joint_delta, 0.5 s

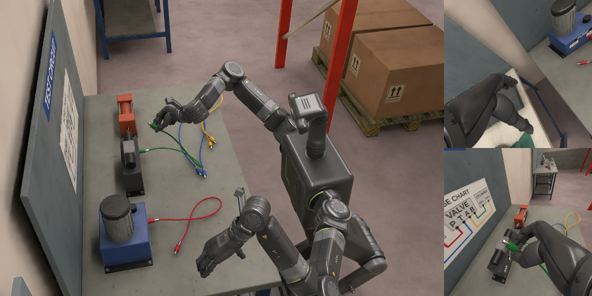R joints 133 46 -107 106 -115 105 -28, 546 -307 1166, 67 -1 -74, -1 -100 0, 11, tips 15 33 124, 24 61 125, 7 57 125, -10 42 56, -22 42 51. L joints 107 61 -52 98 84 -114 33, 435 352 1192, -12 0 -99, -99 0 12, 96, tips 15 12 123, 21 -106 124, 4 -106 125, -13 -107 122, -28 -104 102. Torso joints 248. Base. Camera 600 1041 2264, -17 -72 -67, -98 22 1

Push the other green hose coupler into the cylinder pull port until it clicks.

R500500500501500500501489t502523492i498489496m499490495r500500500l500500500
